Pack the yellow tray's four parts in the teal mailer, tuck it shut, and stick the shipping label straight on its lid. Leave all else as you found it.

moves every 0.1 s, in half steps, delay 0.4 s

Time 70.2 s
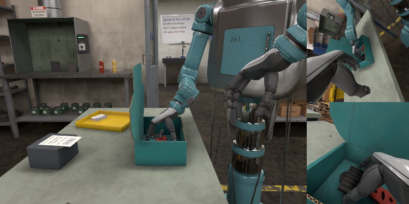C514 R505584424498590457400501506061t515495625i515599625m507543572e544534516 L554534370466593483544500410060t515490625i521416625m504415625e644506371

R500412516500502500500e485496514
R503426547501504502500e488498538
R502450578499506503500e496500568
R504476596499506503500e506498587
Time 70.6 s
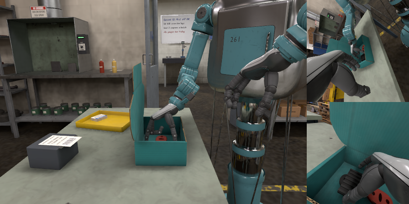C514 R505576425498590457400501506061t515495625i515599625m507544574e543534517 L554534370466593483544500410060t515490625i521416625m504415625e644506371

R505492602499506505500e510494599
R506500604499508510500e516486605
R506502604498508515500e520478607
R506502604496508521500e523468608
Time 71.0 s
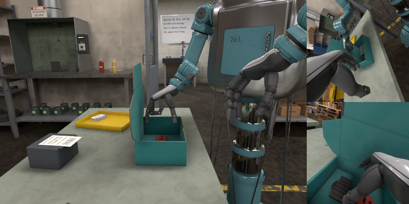C514 R506561437495590457400499509061t515495625i515599625m507544574e542533529 L554534370466593483544500410060t515490625i521416625m504415625e644506371

R507502605496508521500
R505502605496508521500
R499502603495508519500
R483504596496510512500e501438579
